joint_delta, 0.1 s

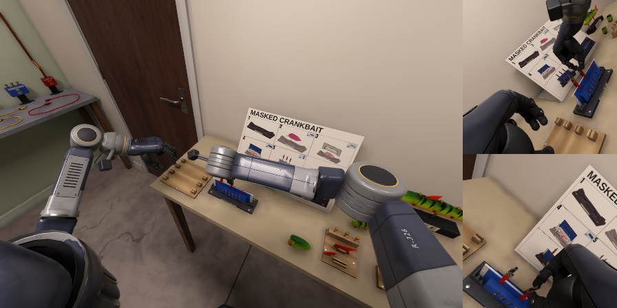R joints -9 83 -90 75 44 -89 93, 509 123 119, 3 1 -100, 99 -13 3, 2, tips 17 34 124, 17 57 126, 7 45 63, -10 43 56, -22 41 51. L joints 77 54 -53 83 96 -86 -56, 482 362 163, 21 -26 -94, -61 72 -34, 30, tips 15 -24 124, 24 -69 125, 6 -70 125, -10 -40 66, -21 -39 60. Torso joints 587. Base. Camera 114 24 614, 71 19 -67, 26 -97 0

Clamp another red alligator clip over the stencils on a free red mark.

R500500500500500500500503t499497499i499502499m500500500r500500501l501499501 Lt500500500i500500500m500500500r500500500l501500500
